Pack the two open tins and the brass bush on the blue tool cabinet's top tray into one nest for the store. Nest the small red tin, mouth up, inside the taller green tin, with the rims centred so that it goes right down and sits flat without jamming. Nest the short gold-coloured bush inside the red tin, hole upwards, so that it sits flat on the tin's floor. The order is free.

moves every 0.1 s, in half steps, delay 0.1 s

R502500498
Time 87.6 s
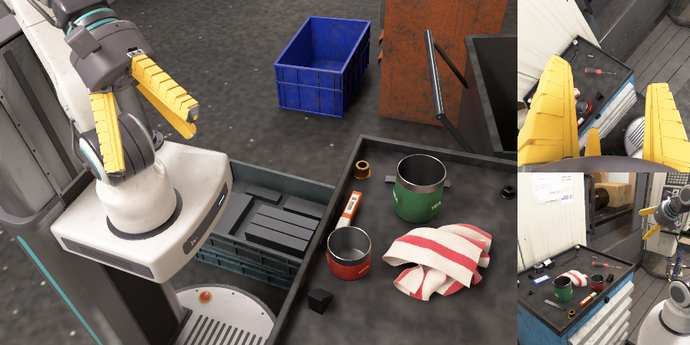C543 R461587357547567443415516449101e391556443

R511506505502494500500
R525516516502486502500
R541526526505478503500
R554532534509474506500
R559536538512472511500
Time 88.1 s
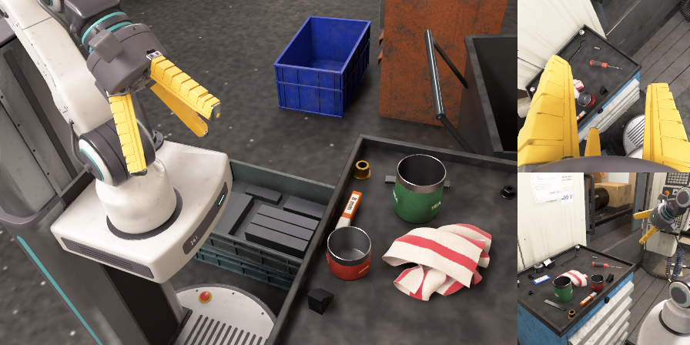C543 R467591362552569450421516440101e389555439

R559538540513470515500
R558540542515472518500
R556540541516474520500
R555540541516476522500
R556542543513476523500
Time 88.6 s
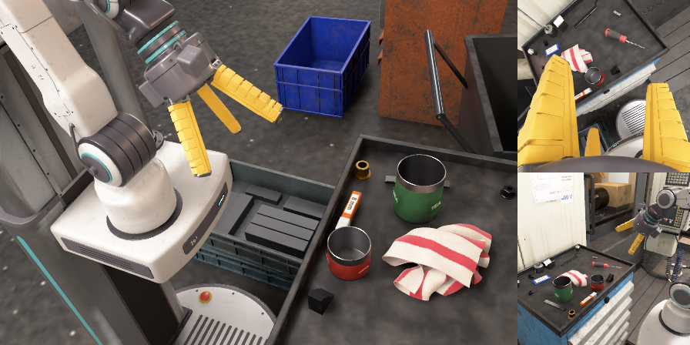C543 R481601372549582472436512424101e393548423

R558546544513476523500
R561550546511476523500
R567554550510478521500
R570558554508478518500
R571562557505478513500
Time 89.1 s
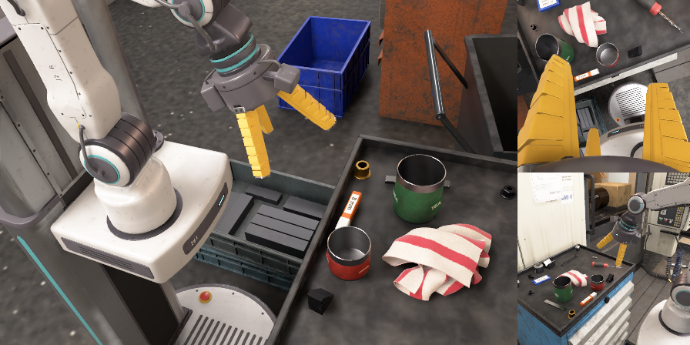C543 R497614384534593490451508413101e412543410

R572562555504478511500
R572562555504480511500
R570564554503484513500
R570564554503484515500
R568564552502486517500
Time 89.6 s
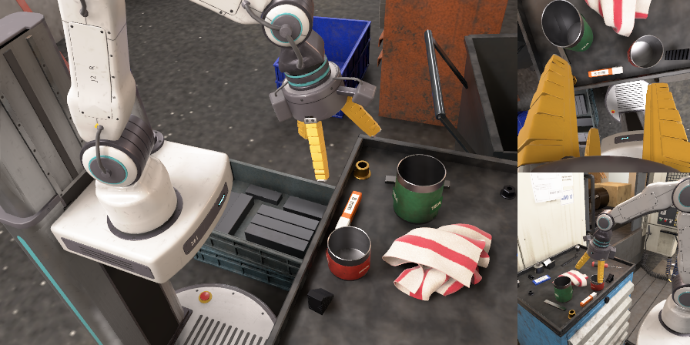C543 R515632398522598498467505406101e439544405

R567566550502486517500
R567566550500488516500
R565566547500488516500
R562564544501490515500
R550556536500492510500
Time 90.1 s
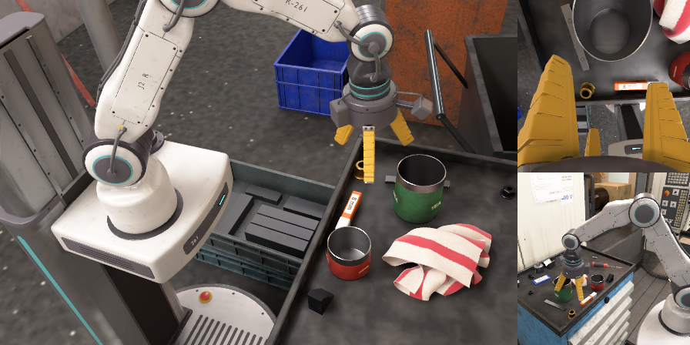C543 R533649412505600500478501402101e468557408

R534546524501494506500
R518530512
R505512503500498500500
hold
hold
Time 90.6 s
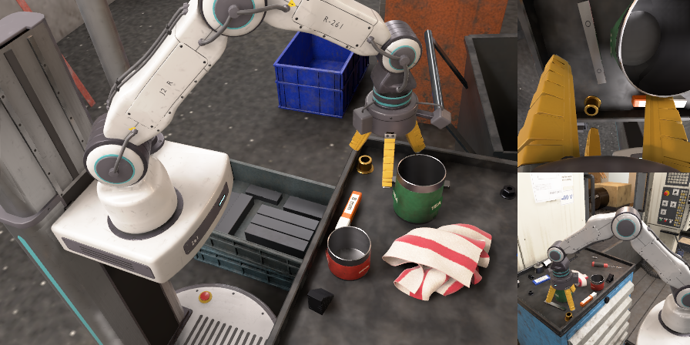C543 R540658417500600500482500402101e480567412

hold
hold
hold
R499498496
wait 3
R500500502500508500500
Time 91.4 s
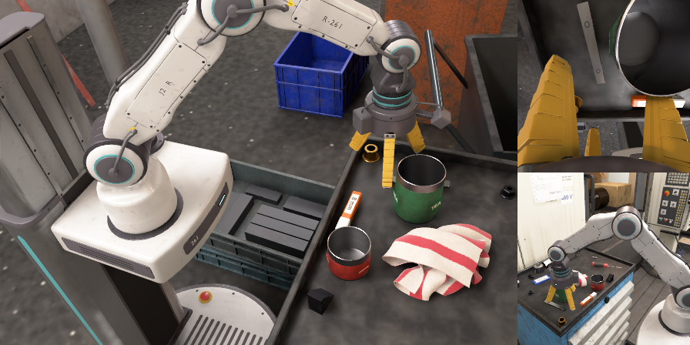C543 R540658416500600500482500402101e480567411

R499500506500518500500
R498500510500526500500
R498500510500530500500
R498500510500532500500
R498500508500532500500
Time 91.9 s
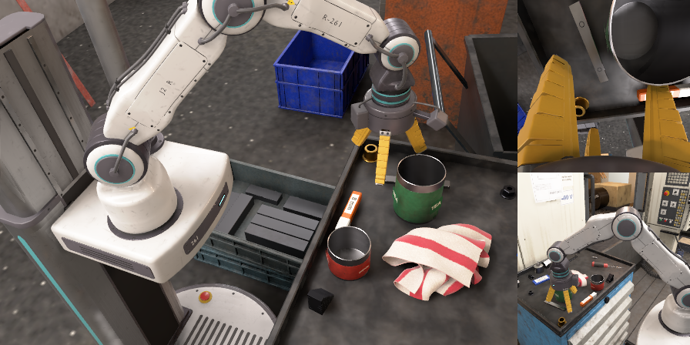C543 R540658418500600500465500406101e480567412

R498500508500532500500
R498500510500534500500
R498500510500534500500
R498500508500532500500
R498500508500532500500
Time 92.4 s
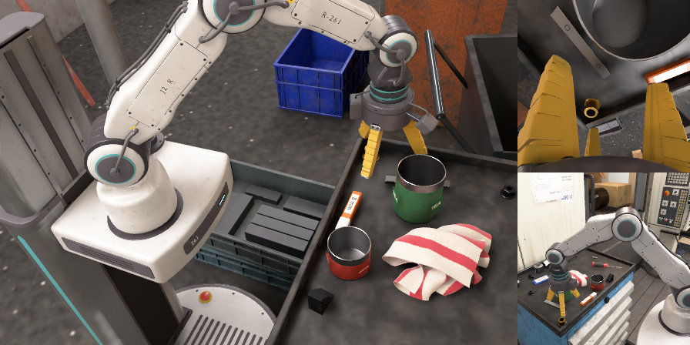C543 R539658421500600500438500422101e480567414

R498500510500530500500
R497500512500522500500
R497500512500514500500
hold
hold
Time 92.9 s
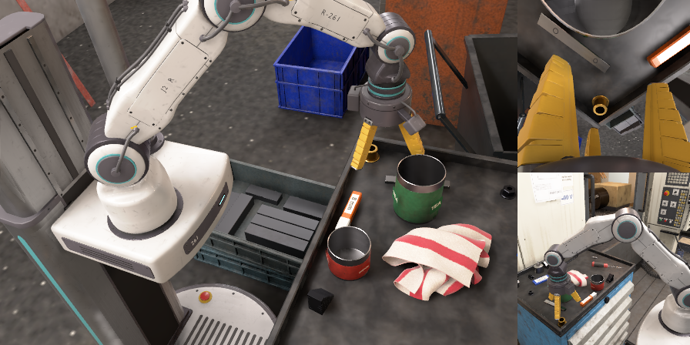C543 R539658424500600500421500439101e480567415

hold
R491518502
R487536505
R489538504
R496530499
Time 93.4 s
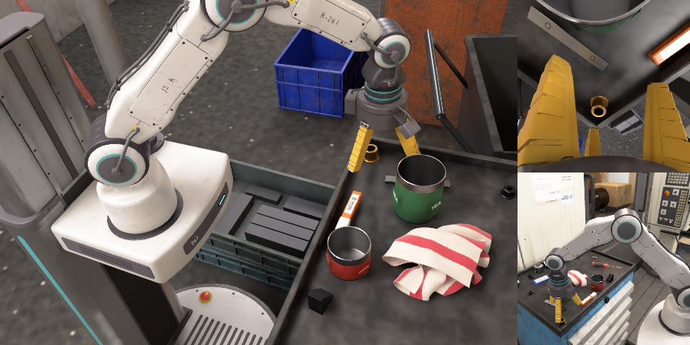C543 R537662425500600500421500439101e481568416

R498518498
hold
hold
R500498498500500500460
R500498498500500500460
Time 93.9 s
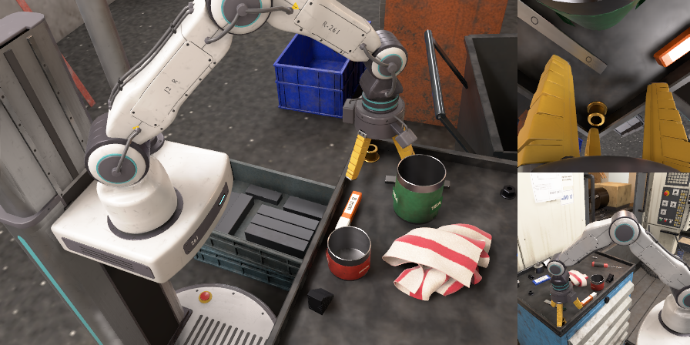C543 R537667426500600500421500439101e482569416

R500500498500500500460
R498500498
hold
R498500498500500500460
R498500498500500500460
R500500498500500500460
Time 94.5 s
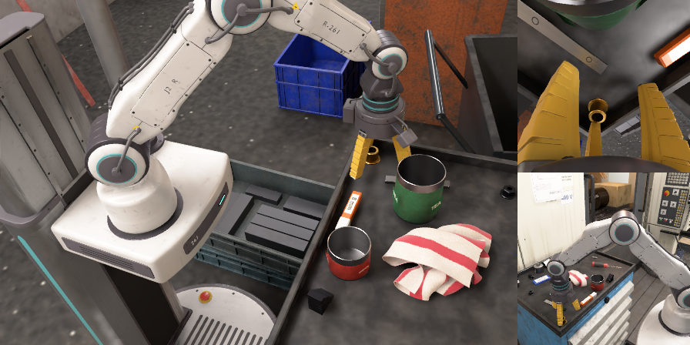C543 R537667425500600500421500439082e482569416

R500500498500500500460
R498500498500500500460
R498498498500500500460
R498498498500500498466
hold
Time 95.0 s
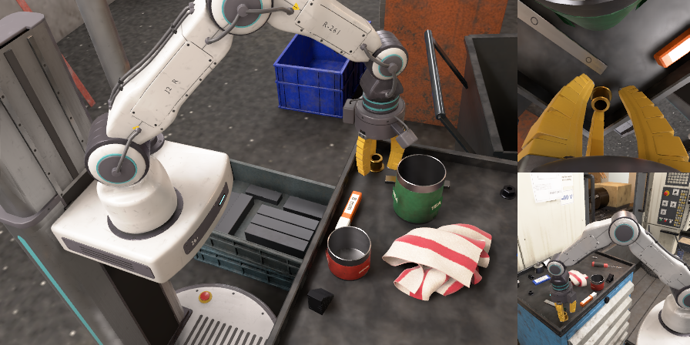C543 R537667425500600500421500439039e482570416

hold
hold
hold
hold
hold
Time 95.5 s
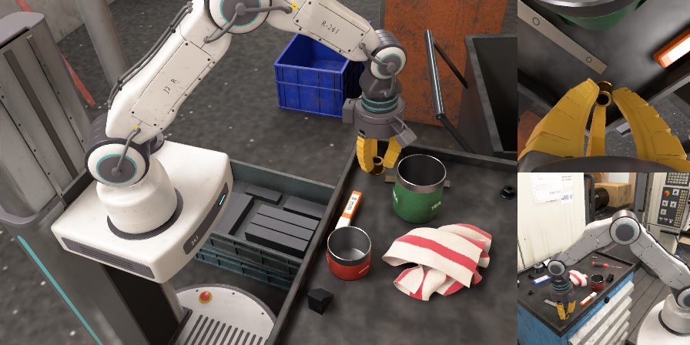C543 R537666425500600500421500439023e481569416

hold
R500502498500500500490
hold
hold
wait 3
R500474498
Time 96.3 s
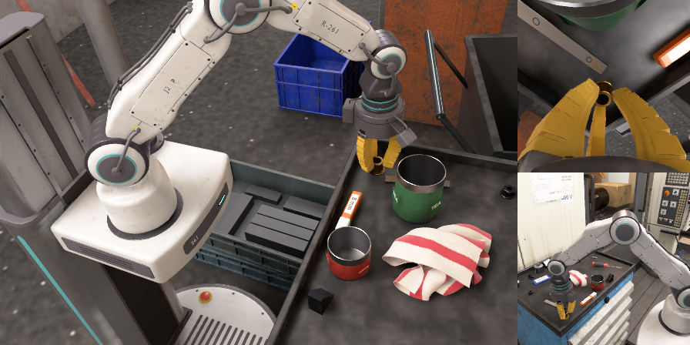C543 R537666425500600500421500439023e482569416

R499444496
R490422479
R481420457500502502500
R471438428
R463464406500498500500
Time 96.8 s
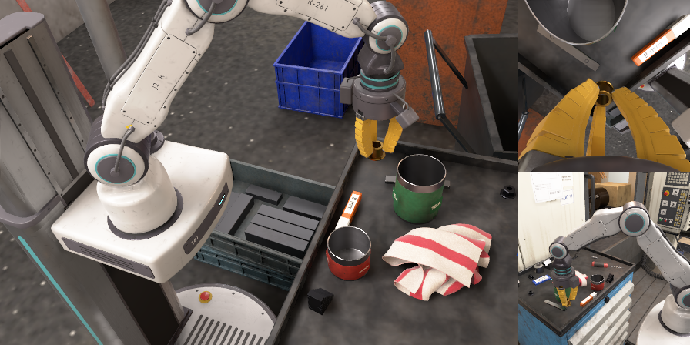C543 R535650419500600500421500439023e475563413

R460482395500494500500
R458490392500494502500
R458496392500496502500
R460498395500496500500
R460500395
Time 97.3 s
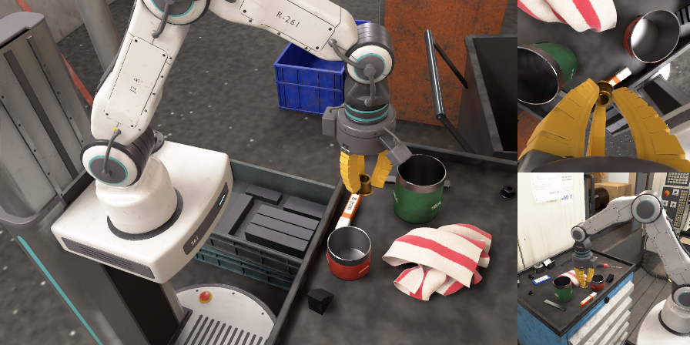C543 R524646391500600500423500436023e466556401

R461502399500500500500
R467504417500502500500
R476502441500504500500
R488502469
R496500489
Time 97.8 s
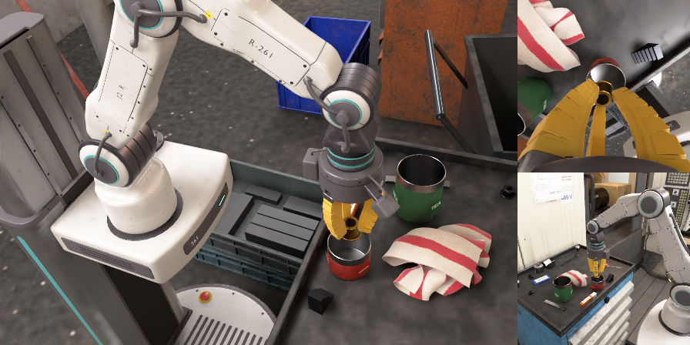C543 R516647370500600500422500437023e461554391

hold
hold
R498520498
R498540498
R498544500
R500530500
